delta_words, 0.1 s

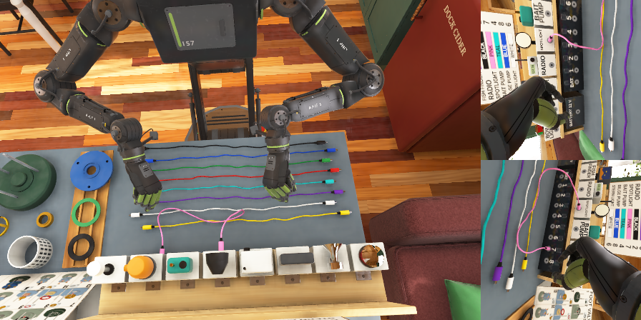R -324 854 204, -40 67 -62, 83 -2 -55, 12, tips 15 27 124, 15 66 125, 6 43 74, -10 40 66, -22 39 59. L 101 834 227, 57 69 -44, 59 3 81, 12, tips 15 -28 124, 16 -66 125, 6 -44 74, -10 -40 66, -21 -39 59. Base. Camera 988, -4 93 37, 100 4 0

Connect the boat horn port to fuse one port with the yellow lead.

R left 5 down 7 near 10 cw 6 open 1t500500500i500500500m500500500r500500500l500500500 L right 45 down 13 near 6 ccw 9t500500500i499500500m500500499r500500500l500500499
